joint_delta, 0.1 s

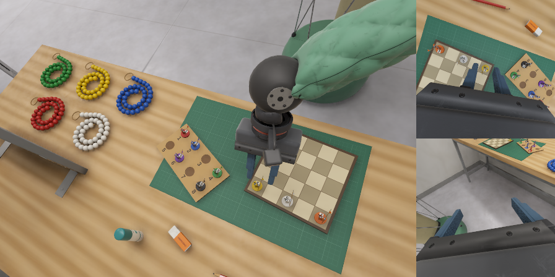R joints 42 27 -24 118 -83 88 -37, 654 -39 144, -12 85 -52, 98 20 9, 110. L joints -32 121 12 94 -92 56 75, 784 728 97, 29 35 -89, 77 -64 0, 33. Torso joints 520. Camera 847 858 607, 2 -45 -89, -92 34 -19

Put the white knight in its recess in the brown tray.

R500500500500500500500500 L551466453516470515518500
